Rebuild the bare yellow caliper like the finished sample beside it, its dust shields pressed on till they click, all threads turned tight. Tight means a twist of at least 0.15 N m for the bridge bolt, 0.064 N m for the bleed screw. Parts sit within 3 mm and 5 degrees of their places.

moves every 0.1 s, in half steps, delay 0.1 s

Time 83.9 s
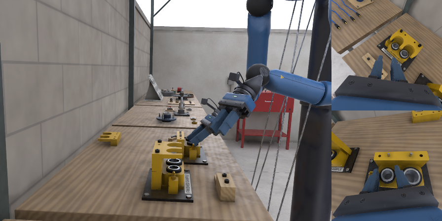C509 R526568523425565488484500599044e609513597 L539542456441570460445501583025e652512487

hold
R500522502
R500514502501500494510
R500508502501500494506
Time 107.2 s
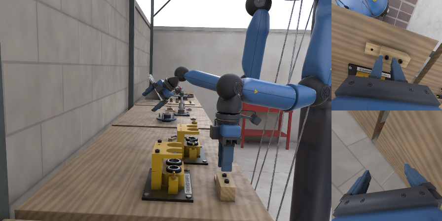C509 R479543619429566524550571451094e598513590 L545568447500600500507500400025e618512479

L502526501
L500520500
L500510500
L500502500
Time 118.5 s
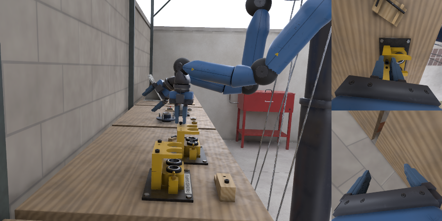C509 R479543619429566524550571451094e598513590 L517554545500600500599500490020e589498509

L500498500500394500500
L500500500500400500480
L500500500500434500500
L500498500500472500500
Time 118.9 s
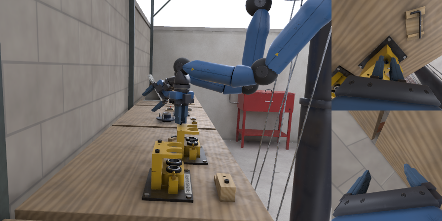C509 R479543619429566524550571451094e598513590 L518554545501600500577500563020e588498509

L500498500500492500500
hold
L502500501500500500500
hold
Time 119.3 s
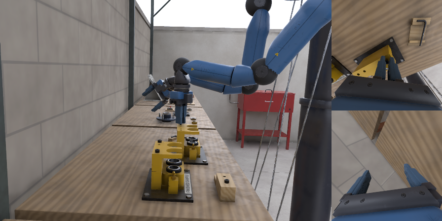C509 R479543619429566524550571451094e598513590 L517554545500600500568500573012e588498509

hold
hold
L502500501500546500500
L502500501500592500500
L502500501500606500500
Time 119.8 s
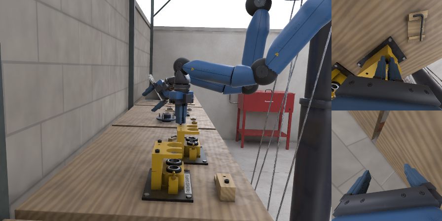C509 R479543619429566524550571451094e598513590 L517554545500600500584500554012e588498509

L502500501500608500500
L502500501500608500500
L500500500500608500500
L500500500501608498500
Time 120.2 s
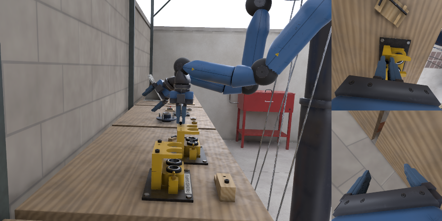C509 R479543619429566524550571451094e598513590 L518554545500600499597500476012e589498509

L500500500501606498500
L500500500500606500500
L500500500500608500500
L499500502501608498500
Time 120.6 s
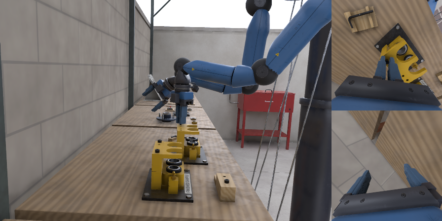C509 R479543619429566524550571451094e598513590 L518554545500600499549500413012e589498509

L499500502501608498500
L499500502502608501500
L499500502502608501500
L499500502500608500500
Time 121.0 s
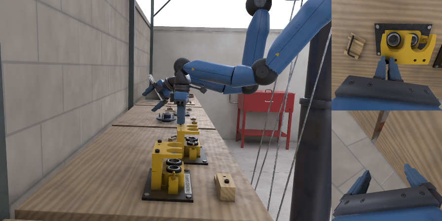C509 R479543619429566524550571451094e598513590 L518554545500600500469500405012e589498509

L499500502500608500500
L499500502502608499500
L499500504501608498500
L499500504500608500500
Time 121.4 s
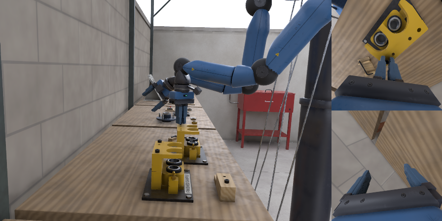C509 R479543619429566524550571451094e598513590 L518554545501600500409500458012e589498509

L499500504502608501500
L501500504502608501500
L501500504502606501500
L501500504502606499500
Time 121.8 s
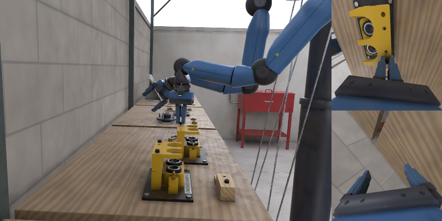C509 R479543619429566524550571451094e598513590 L517554545500600499408500538012e589498509

L501500502502608499500
L501500502500608500500
L501500502500608500500
L501500502502608500500
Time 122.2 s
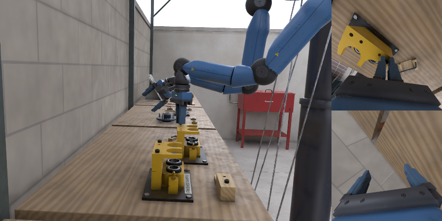C509 R479543619429566524550571451094e598513590 L517554545500600499465501594012e588498509

L501500502502600499510
L501500502501558498508
L501500502500506500500
L501500502500452500500
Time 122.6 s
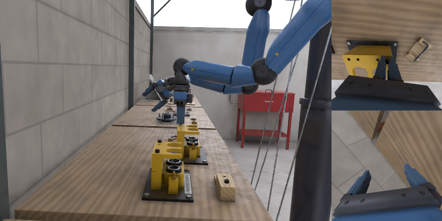C509 R479543619429566524550571451094e598513590 L517554545500600499520501598012e588498509

L501500502500412500500
L502500501500396500500
L500500498500394500500
L500500498500394500500
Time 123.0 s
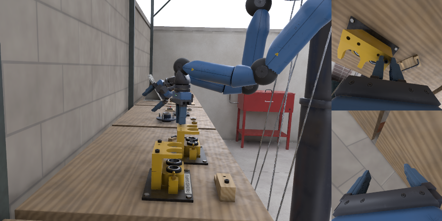C509 R479543619429566524550571451094e598513590 L518554545501600500457501590020e588498509

L500498500500394500500
L500498500500394500500
L500500500500394500500
L500500500500394500500
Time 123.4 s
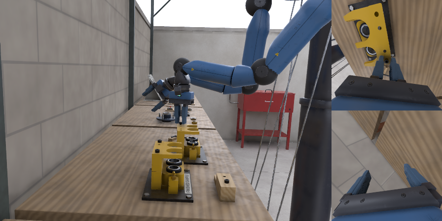C509 R479543619429566524550571451094e598513590 L517554545500600500405500531020e588498509

L500500500498394499500
L500500500498392499500
L502500501500394500500
L502498501500394500500
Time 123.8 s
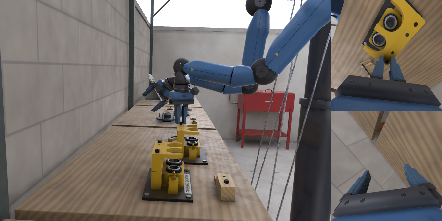C509 R479543619429566524550571451094e598513590 L517554545501600500412500452020e588498509

L501498498500394500500
L500500500500394500500
L500500500500394500500
L500500500500394500500
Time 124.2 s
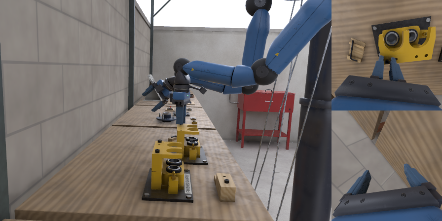C509 R479543619429566524550571451094e598513590 L518555545500600500475500403020e589498509

L500500500500394500500
L500500500498394499500
L500498500498394499500
L500498500500394500500
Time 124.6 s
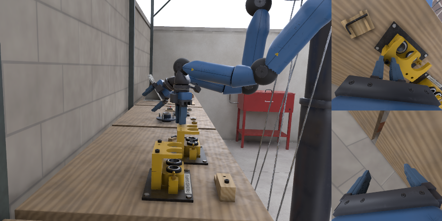C509 R479543619429566524550571451094e598513590 L517554545501600500552499415020e588498509

L502500501499394502500
L502500501499394502500
L500500500500394500500
L501500498500394500500
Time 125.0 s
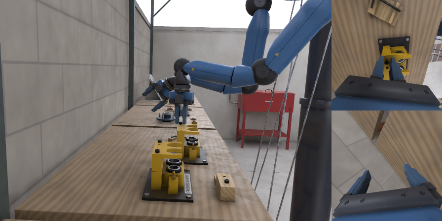C509 R479543619429566524550571451094e598513590 L518554545500600500598500479020e589498509

L500500500500394500500
L500500500500394500500
L500498500500400500480
L500498500500434500500
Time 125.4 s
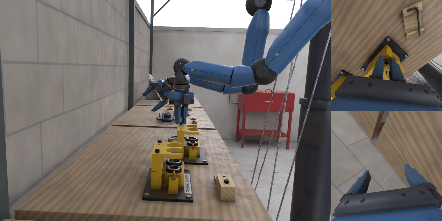C509 R479543619429566524550571451094e598513590 L517555545501600500583500556020e588498509

L500500500500472500500
L500500500500492500500
L502500501
L502500501500500500500
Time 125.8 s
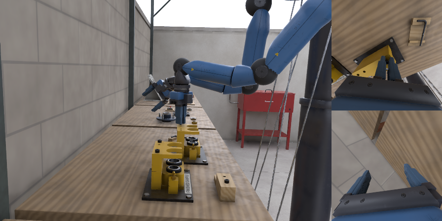C509 R479543619429566524550571451094e598513590 L517554545500600500568500573011e588498509

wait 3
L502500501500546500500
L502500501500592500500
L502500501500606500500
L502500501500606500500
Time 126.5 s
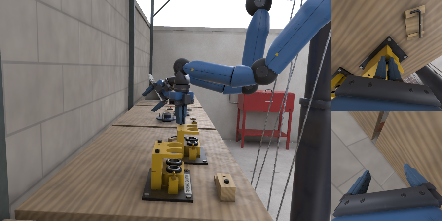C509 R479543619429566524550571451094e598513590 L517554545500600500589500546011e588498509

L500500500500608500500
L500500500500608500500
L500500500500608500500
L500500500500608500500
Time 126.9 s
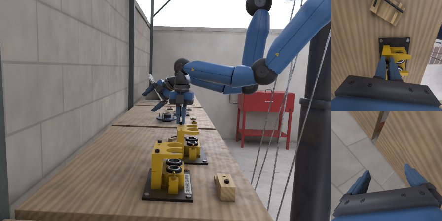C509 R479543619429566524550571451094e598513590 L518554545500600500594500466011e589498509

L500500500501606498500
L500500500501606498500
L499500502500608500500
L499500502500608500500
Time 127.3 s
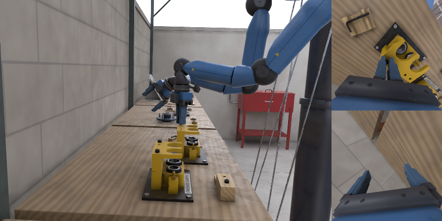C509 R479543619429566524550571451094e598513590 L518555545500600500540499408011e589498509

L499500502502608501500
L499500502502608501500
L499500502500608500500
L499500502501608498500
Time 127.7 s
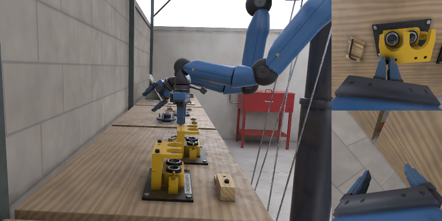C509 R479543619429566524550571451094e598513590 L518555545500600500460500409011e589498509

L499500504501608498500
L499500504500608500500
L499500504502608501500
L499500504502608501500
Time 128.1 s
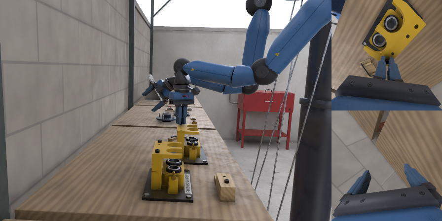C509 R479543619429566524550571451094e598513590 L518555545500600499405500468011e588498509

L501500504502608501500
L501500504501608498500
L501500504501608498500
L501500504502608501500
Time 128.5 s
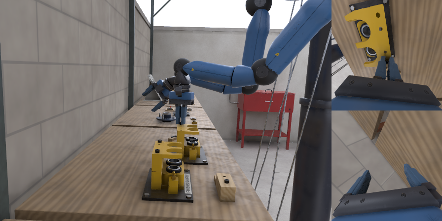C509 R479543619429566524550571451094e598513590 L517555545500600499412501547011e588498509

L501500504502608501500
L501500502502608499500
L501500502501608498500
L503500503500600500510
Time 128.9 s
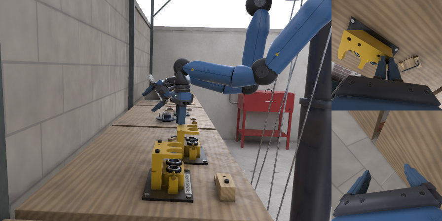C509 R479543619429566524550571451094e598513590 L517555545500600500475500597011e588498509

L503500503502556501509
L503500503501506498500
L500498500500452500500
L500498500500412500500
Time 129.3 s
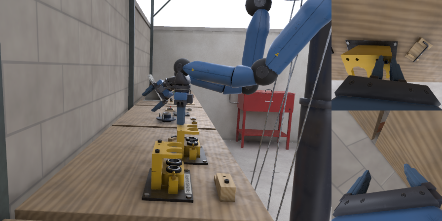C509 R479543619429566524550571451094e598513590 L518555545500600500518500598021e589498509

L500500498500398500500
L500500500500394500500
L500500500500394500500
L500500500500394500500
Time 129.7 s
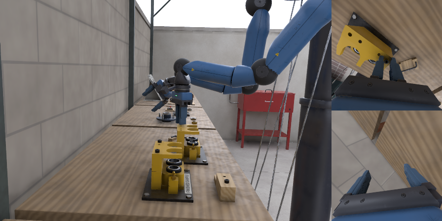C509 R479543619429566524550571451094e598513590 L518555545500600500448500585020e589498509

L500500500500394500500
L500500500500394500500
L500500500498394499500
L501498498498394499500
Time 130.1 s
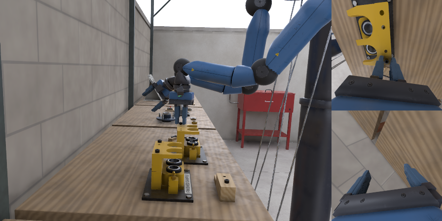C509 R479543619429566524550571451094e598513590 L517555545500600500402500521020e589498509

L500498500500394500500
L502500501500394500500
L502500501500394500500
L500500500500394500500
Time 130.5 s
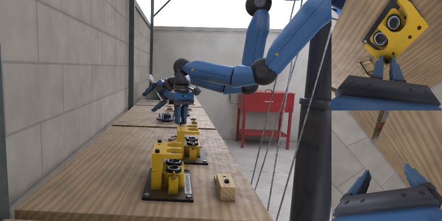C509 R479543619429566524550571451094e598513590 L517555545500600500417500444020e588498509

L500500500500394500500
L500498500500394500500
L500498500500394500500
L500500500500394500500
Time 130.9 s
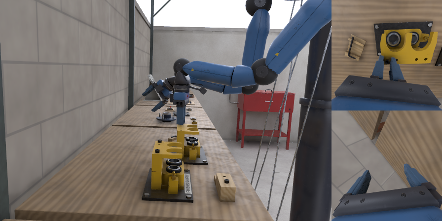C509 R479543619429566524550571451094e598513590 L517555545500600500484500401020e588498509

L500500500500394500500
L501500498500394500500
L501500498500394500500
L502500501498394499500
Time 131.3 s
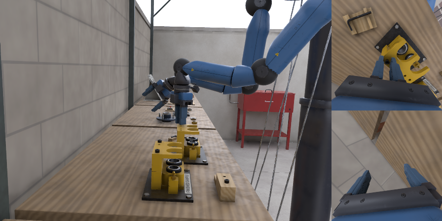C509 R479543619429566524550571451094e598513590 L517555545500600500561500421020e588498509

L502498501498394499500
L500498500500394500500
L500500500499392502500
L500500500499394502500
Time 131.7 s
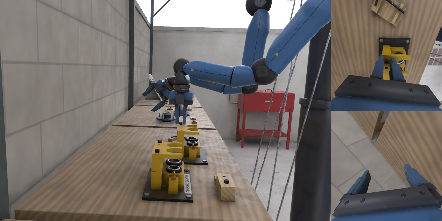C509 R479543619429566524550571451094e598513590 L518555545501600500599499489020e588498509

L500500500500394500500
L500500500500400500480
L500498500500434500500
L500498500500472500500
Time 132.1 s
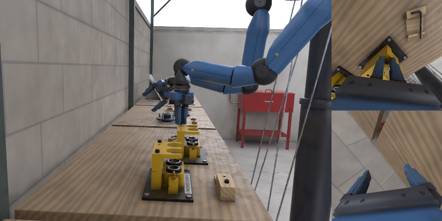C509 R479543619429566524550571451094e598513590 L517555545500600500577500563020e588498509

L500500500500492500500
hold
hold
hold
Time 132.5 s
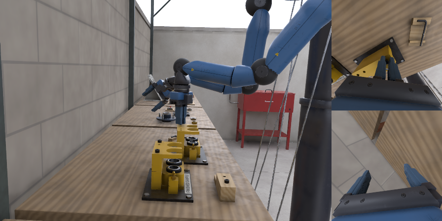C509 R479543619429566524550571451094e598513590 L517555545500600500569500573012e588498509

L502500501
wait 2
L502500501500546500500
L502500501500590500500
L502500501500604500500
L502500501500606500500
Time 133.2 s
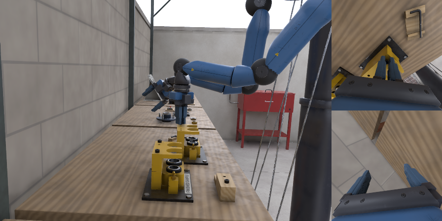C509 R479543619429566524550571451094e598513590 L517555545500600500589500546012e588498509

L502500501500608500500
L500500500500608500500
L500500500501608498500
L500500500501608498500
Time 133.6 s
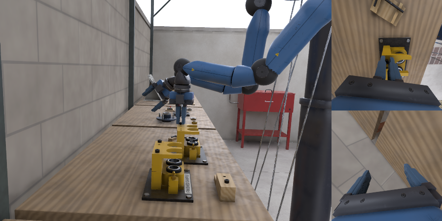C509 R479543619429566524550571451094e598513590 L518555545500600500594500467012e589498509

L500500500500608500500
L500500500502608501500
L499500502500608500500
L499500502500608500500
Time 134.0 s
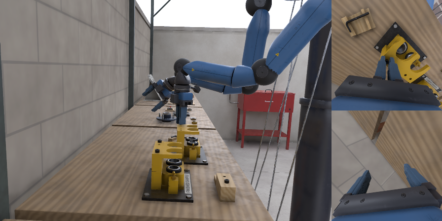C509 R479543619429566524550571451094e598513590 L518555545500600500539500408012e589498509

L499500502500608500500
L499500502500608500500
L499500502501608498500
L499500502501608498500
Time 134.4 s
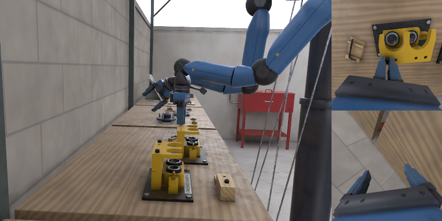C509 R479543619429566524550571451094e598513590 L518555545500600499459499409012e589498509

L499500502502606501500
L499500504502608501500
L499500504502608501500
L499500504500608500500
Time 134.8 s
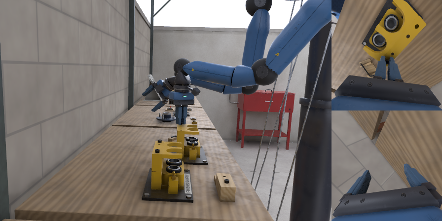C509 R479543619429566524550571451094e598513590 L518555545500600499405500468012e589498509

L501500502500608500500
L501500502502608499500
L501500502502608499500
L501500502500608500500
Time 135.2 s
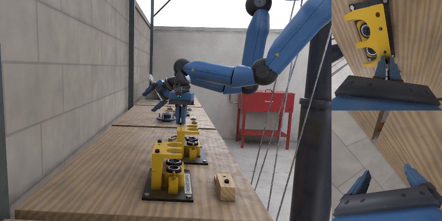C509 R479543619429566524550571451094e598513590 L517555545500600500412500548012e589498509

L501500502500608500500
L501500502500608500500
L501500502500606500500
L501500502501598498510
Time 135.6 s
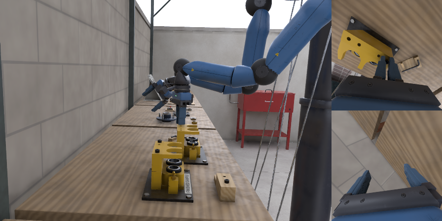C509 R479543619429566524550571451094e598513590 L517555545500600499475501597012e589498509

L501500502501558498508
L501500502502508501500
L501500502502452501500
L502500501500412500500
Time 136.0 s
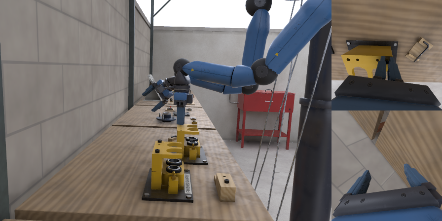C509 R479543619429566524550571451094e598513590 L517555545500600500518500598014e589498509

L500500500500396500500
L500500500500394500500
L500500500500394500500
L500498500500392500500
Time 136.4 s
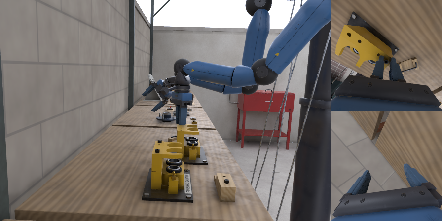C509 R479543619429566524550571451094e598513590 L518555545500600500448500585020e589498509

L500498500500394500500
L500500500500394500500
L500500500500394500500
L501500498500394500500
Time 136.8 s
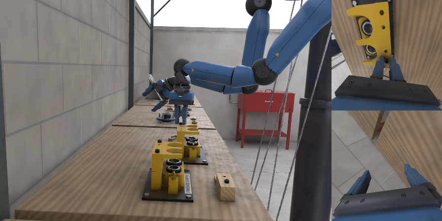C509 R479543619429566524550571451094e598513590 L517555545500600500402500521020e589498509

L501500498500394500500
L500500500500394500500
L502498501500394500500
L502498501500394500500
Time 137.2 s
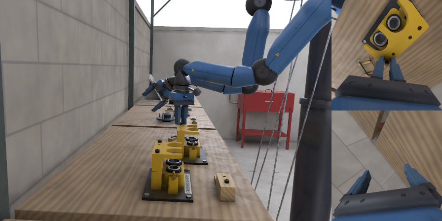C509 R479543619429566524550571451094e598513590 L517555545500600500418500443020e589498509

L500500500500394500500
L500500500500394500500
L500500500500394500500
L500500500500394500500
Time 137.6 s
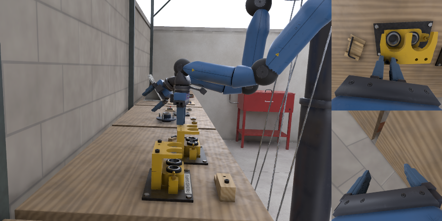C509 R479543619429566524550571451094e598513590 L518555545500600500484500401020e589498509

L500498500500394500500
L500498500500394500500
L500500500500394500500
L500500500500394500500
